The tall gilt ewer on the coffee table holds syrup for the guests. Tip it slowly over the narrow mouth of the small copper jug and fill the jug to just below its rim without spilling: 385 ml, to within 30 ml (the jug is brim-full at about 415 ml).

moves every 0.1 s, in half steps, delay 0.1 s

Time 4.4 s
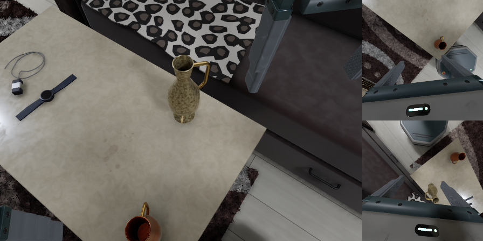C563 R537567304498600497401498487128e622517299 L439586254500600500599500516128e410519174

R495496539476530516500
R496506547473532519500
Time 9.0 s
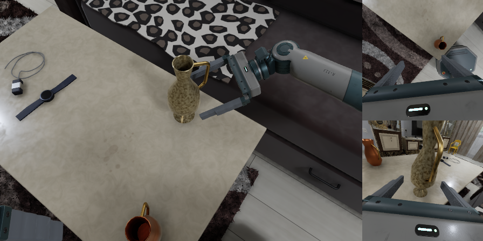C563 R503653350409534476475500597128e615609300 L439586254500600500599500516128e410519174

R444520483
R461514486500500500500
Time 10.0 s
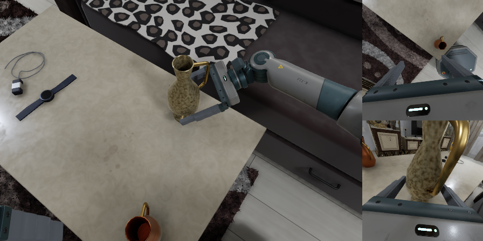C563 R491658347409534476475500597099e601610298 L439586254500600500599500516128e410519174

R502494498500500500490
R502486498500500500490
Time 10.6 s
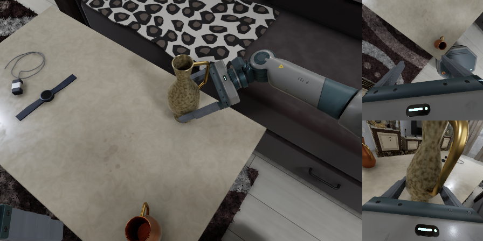C563 R491656347409534476475501597100e603610298 L439586254500600500599500516128e410519174

R504444497
R504460499
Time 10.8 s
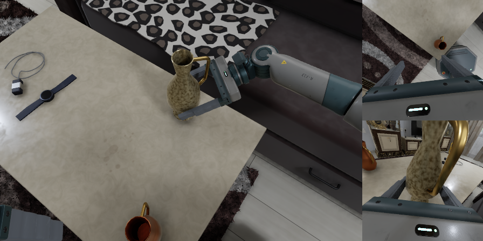C563 R491651347409535476475500597100e607607300 L439586254500600500599500516128e410519174

hold
hold
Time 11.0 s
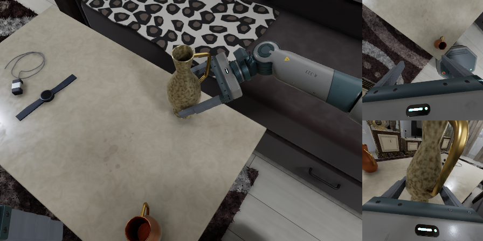C563 R491649347409534476475500597100e608606300 L439586254500600500599500516128e410519174

R504490497
hold
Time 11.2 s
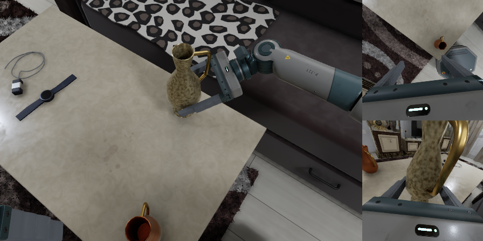C563 R491648347409534476475500597100e608606301 L439586254500600500599500516128e410519174

hold
hold
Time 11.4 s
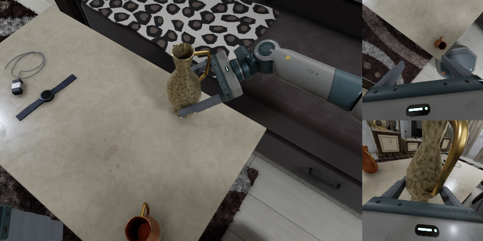C563 R491648347409534476475500597100e608606301 L439586254500600500599500516128e410519174

R497490492504500501500 L504500499502500500500
R491486485509500503500 L507502503504500497500
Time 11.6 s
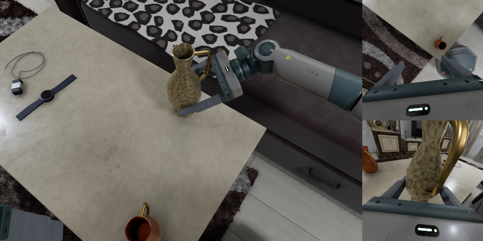C563 R491648347409534476475500597100e608606301 L439586254500600500599500516128e410519174

R479484469517500505500 L511508506509500492500
R466482455524500508500 L516512511512498488500
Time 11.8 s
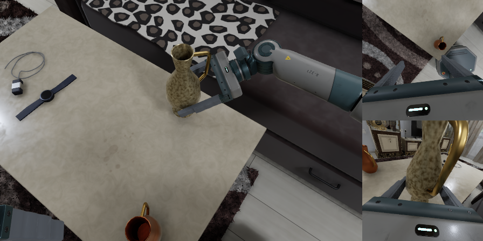C563 R490647346409534477475498597100e610607301 L440586254501600501599499516128e409520173

R453484439532500509500e524514498 L523520516517498483500
R443484429536500510500e517516495 L528524522523498478500
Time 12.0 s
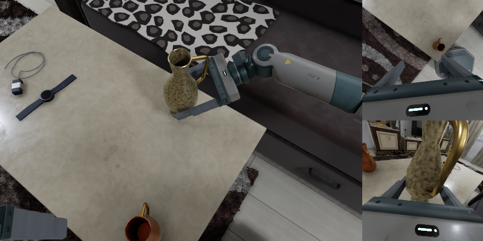C563 R487647343408534479475492597100e611608301 L441587255504600504599496516128e408522173

R440486423539500512500e511516494 L533530527526498475500
R440490421539500512500e501520492 L535530528528498473500
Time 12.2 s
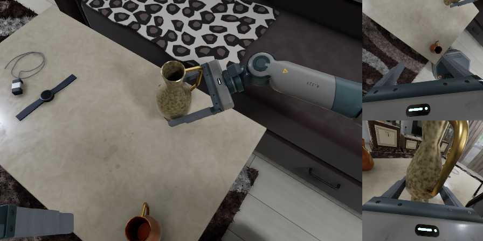C563 R483646338408534483476482595100e614609300 L442589257509599509598489517128e406529171

R447492428534500510500e493518493 L533528527526498473500e466694512
R455496441530500509500e489514494 L531522525523498478500e473724541
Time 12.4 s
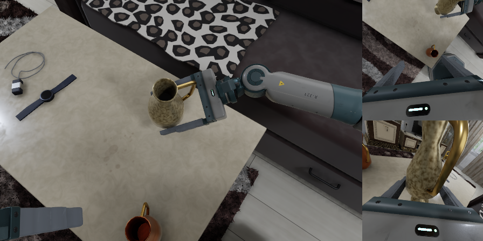C563 R476646330406533488477468592100e614611299 L446593260519596519596478516128e401548170

R463494450526498508500e486512492 L528520524521498480500e488734563
R463498448526498508500e483510493 L528522522519498481500e509712563
